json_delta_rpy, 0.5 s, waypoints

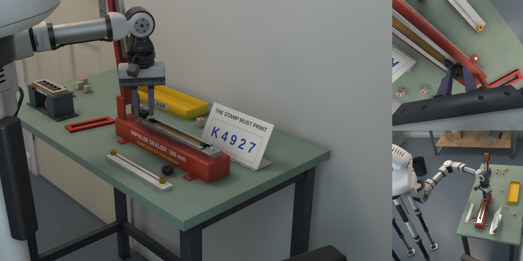R 757 -19 85, 0 -1 -100, -49 87 -1, 25. Base. Camera -392 -667 609, 84 37 -40, 40 -92 -1

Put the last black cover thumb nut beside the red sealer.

{"arm": {"position": {"x": 0.4, "y": -0.4, "z": 2.2}, "rotation": {"roll": 0.3, "pitch": 0.5, "yaw": 65.4}, "grip": 0.18}, "base": {"forward": 0.2, "left": 0.0, "turn_left": 0.0}}
